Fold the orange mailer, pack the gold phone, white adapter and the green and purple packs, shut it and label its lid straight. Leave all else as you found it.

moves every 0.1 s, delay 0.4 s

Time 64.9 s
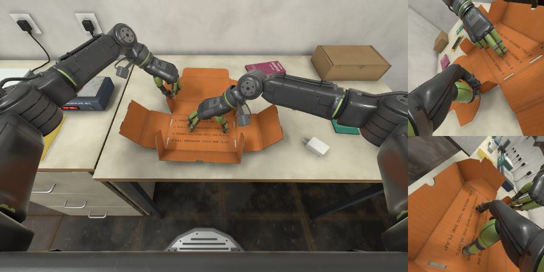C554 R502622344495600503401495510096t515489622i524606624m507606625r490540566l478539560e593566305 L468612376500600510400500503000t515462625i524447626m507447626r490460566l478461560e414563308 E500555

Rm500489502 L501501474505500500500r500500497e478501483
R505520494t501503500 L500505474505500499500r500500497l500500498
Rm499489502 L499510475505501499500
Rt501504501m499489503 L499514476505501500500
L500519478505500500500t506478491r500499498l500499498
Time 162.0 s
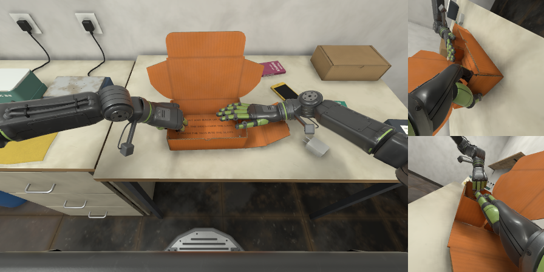C554 R531624342448584486415450514030t558603574i527643597m504654602r482644597l460624582e611579285 L474619344494589544400495496013t514469624i523440624m506442623r489453561l478458551e388561290 E500555

Rt499500500l500497504 Lt500501500i500499500m500499500r500500501
Rl500496505 Lt500503500i500497500m500497500r500499500
Rt498501500l500496505 Lt500504500i500496500m500495500r500499500
Lt500507500i500492501m500492501r500503501l500501503
Rl499497504 Lt501506500i500491501m500490502r500503501
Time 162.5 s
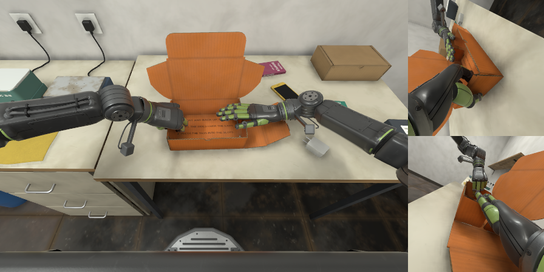C554 R531624342448584487415450514030t557603575i527643597m504654602r482644597l460625583e612579285 L474619343494589544400495496013t514469624i523440624m506442623r489453561l478458551e388560290 E500555

Lt501503501i501491501m500493502r501505503l500502506
Rt500500501l498498502 Lt501500500i501494500m500497501r500503501
Rl499495505 Lr500503501l500500503
Rt499500500l498497502 Lr500503501l500500502
Rt498501500 Li500501500r501503502
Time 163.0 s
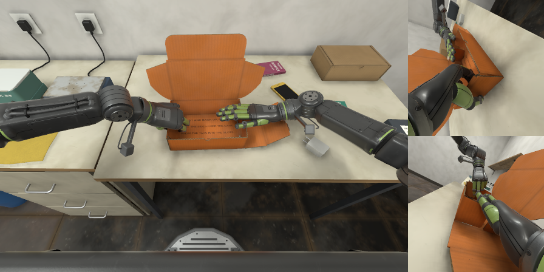C554 R531624342448585487415450513029t555604574i527643597m504654602r482644597l461623586e612579285 L474619343495589544400496496032t515477624i523429625m506431625r489455563l478459554e388561290 E500555

Rt500500499l497500499 Li500503500r501503503l501501502
Rl497500499 Li500504500m501501500r501503503
Rl497500498 Li500504500r500502503
Rt501500500l497500498 Li500504500
Rl497500498 Li500504500
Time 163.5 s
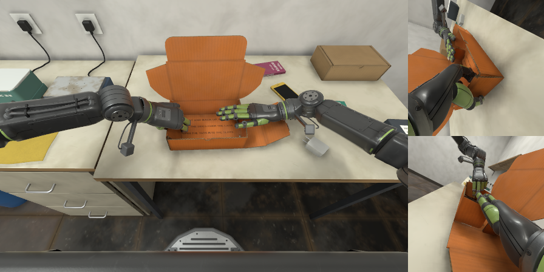C554 R531623342448585488415449512029t554604575i527643597m504654602r482644597l461620588e612579285 L474618344495589545400496497035t515476624i524424625m506429625r490459565l478460558e388561290 E500555

Rl497500498 Li500504500
Rl497500498 Li499504499
Rt501500500l498500497 Lt500499500m499502500r500500501
Rl498500497 L497506500499500498500t500498500r500499499
Rl498500497 L496511499499500496500t500493499i500505499m499504499r500499498l500499498
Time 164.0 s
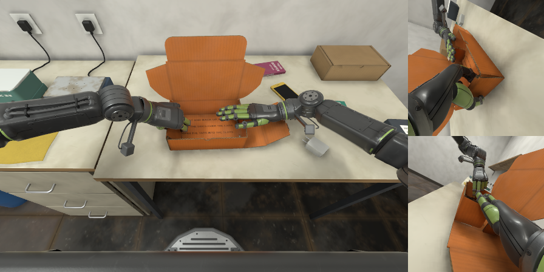C554 R531623342448585488415449512029t556604574i527643597m504654602r482644597l460621587e612579285 L474618344495589545400496497033t515476624i524426626m507430625r490461567l479461559e388561290 E500555

Rt498500501l499500498 L496507499t501489498i500506499m500505498r500500497
Rt499500501l500500499 L495502498t501488497r500500497l501500497
Rt498500501l501500500 L496497499t501487497i500505500m500503499r500500497l501500498
Rt498500502l501500501 L497494500i500503500l501500498
Rl501500502 L498493500500500498500t501490498r500500497l500500498
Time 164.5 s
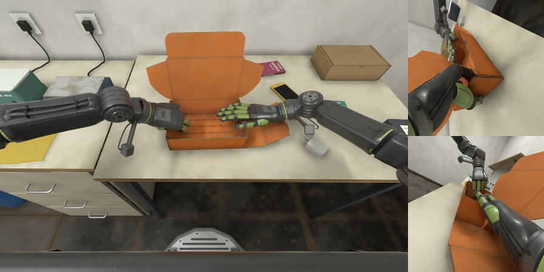C554 R531624342448585487415450513029t557604573i527643597m504654602r482644597l458623583e611579285 L474619344497589545400498497030t515476624i523430625m506432625r490459565l479461559e387561289 E500555

Rl501499502 Lt500492499i499501500m500499501r500500497l500500498
Rl501499502 L500497499t500494499i499500500m500498501r500500497l500500498
Rt499499501l501499502 Lt500496499i500499500m500498501r500500497l500499498
Rl501499503 Lt500497499
Rt499500501 Lt499497499m500499500r500501499l500499500
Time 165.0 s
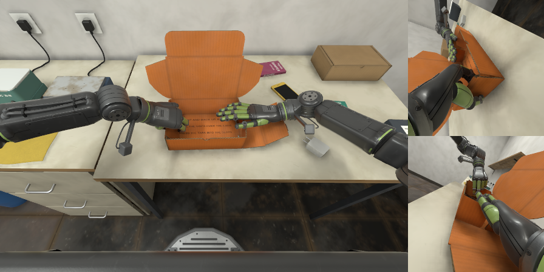C554 R531624342448584486415450514029t556604574i527643597m504654602r482644597l459624582e612579284 L474618343497590544400498497026t516475624i524432625m506436624r490457563l479460555e387561288 E500555

Rt498500501 Lt499498500m500499500r500502501l500500502
Rl500498503 Lt499496499
Rt499500500l500497504 Lt500494499i500502500m500501500
Rt499500500 Lt500493499r500500499l501500500
Rt499501500 Lt500492499i500503500m500502500l501500499
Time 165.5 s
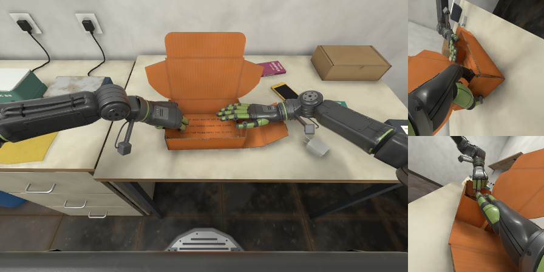C554 R531624342448584486415450514029t556604575i527643597m504654602r482644597l461624583e612579285 L474618343498590544400499497029t516476624i524430625m506434625r490457560l479459553e387561288 E500555

Lt500494499r500500498
Lt500490498i499505499m500503499r500500499
Rt501499500l499497503 L500500499t501483496i499508498m500505498r500500499l500500499
L499501499t501480494i499509497m500506497r500499498l500499498
Rl498498502 L499501499t501480494i499507498m500505498
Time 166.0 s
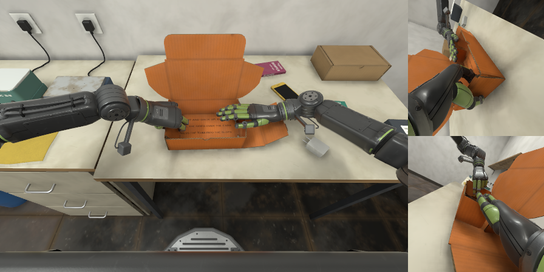C554 R531624342448585487415450513029t554604575i527643597m504654602r482644597l461623585e612579285 L474618343498590544400499497028t516475625i524430626m506434625r490458560l479460554e387561288 E500555

L500500499t500480494r500499498l500499498
Rt503499501 L501500499t500480493i499505499m500503499r500500498
Lt501474490i499509498m500507498
Lt502468486i499512496m499510496
Rt499500500 Lt502466485i498514495m499512495
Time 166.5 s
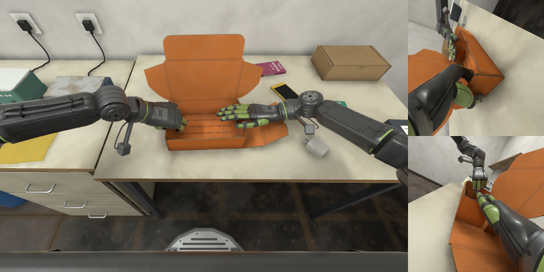C554 R531624342448585487415450513029t554604574i527643597m504654602r482644597l461622586e612579284 L473618343498590544400499497019t516471624i523436624m506439623r490457558l478459552e387561288 E500555

Rt499500500l499499501 Lt502465484i498514495m499512495
Rt499500500
Li499512496
Rt499500500
hold
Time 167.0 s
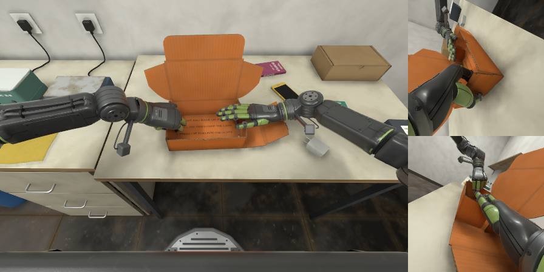C554 R531624342448585487415450513030t557603575i527643597m504654602r482644597l460622586e612579285 L473619343497590544400499497013t516468623i523439624m506442623r490456556l478458551e387561288 E500555

Rt499501500
hold
hold
Rt501499500
Rt502499500l500498502
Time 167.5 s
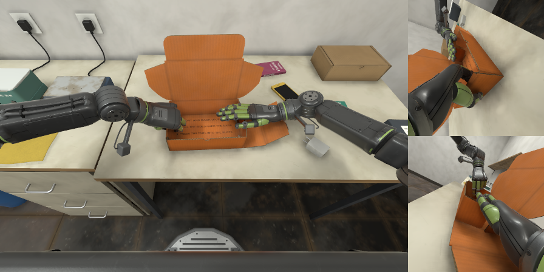C554 R531624342448585487415450514029t554604574i527643597m504654602r482644597l460623585e612579285 L473619343497590544400498497011t516467623i523441624m506443623r490456556l478458551e387561288 E500555

Rt501499501 Lt501471488i498509497m500508497
L502502500t500476491i499506498m500505499
L502504500t499480493i499504499m500503499
Rl500499502 L502507499t499482494i500503499m500502499
L501509499t498483494i500502499m500501499
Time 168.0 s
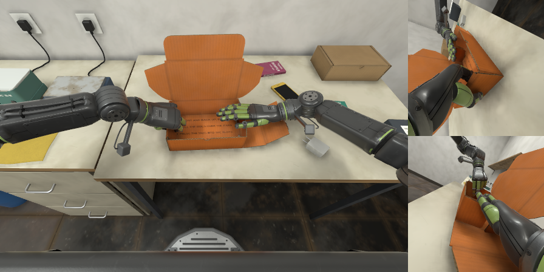C554 R531624342448585487415450514029t555604574i527643597m504654602r482644597l460623585e612579285 L473619343497590544400498497011t516467623i523441624m506443623r490456556l478458551e387561288 E500555

Rl500499502 L501511499t498484495m500501500
Rl500499501 L501513499t501485496i499503499m500502499
Rl500497503 Lt501486496
Rl500495505
Rt500500499l500495505 Lt501486496i500502500
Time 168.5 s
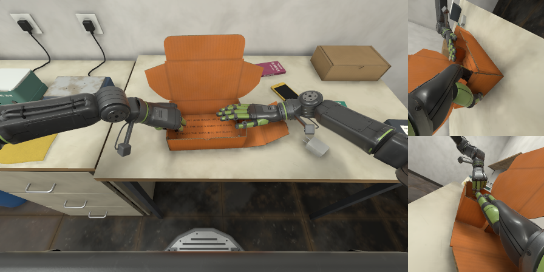C554 R531624342448585487415450514029t556604575i527643597m504654602r482644597l460623585e612579285 L473619344498590545400499497012t516468624i523440624m506442623r490456555l478458551e387561288 E500555

Rl499500500
Rl499501498
Rl499502497 Lm500501500
Rl499500498 Lt500487496
Rl499500499 L500514499
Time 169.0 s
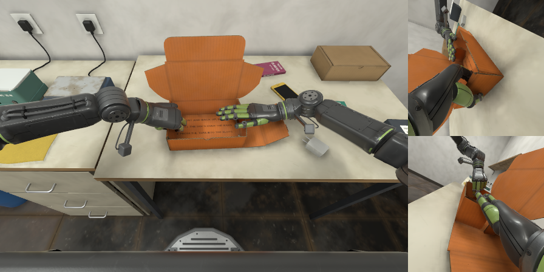C554 R531623343448585487415450513030t556604575i527643597m504654602r482644597l461620589e612579286 L473619344498589545400499497013t516469624i523441624m506442623r489456555l478458551e387561289 E500555

Rl499500498 L500515499
Rl499500498 L500516499
Rl499500498 L500517499
Rl499500497 Li500501499
Rl499501496
Rt499500500l499499498
Rt498501501 L499516498
Rl500500499
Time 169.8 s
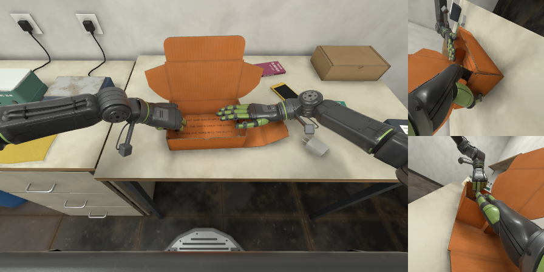C554 R531623343448585487414450513030t556603574i527643597m504654602r482644597l460623586e612579286 L473619345498589545400499497014t516471624i523441624m506443623r489457554l478458551e387562289 E500555

Rt499500501
hold
Rl500500501 L499517498
Rt499500502l501500502 L499518498
Rt498500502 L499519498
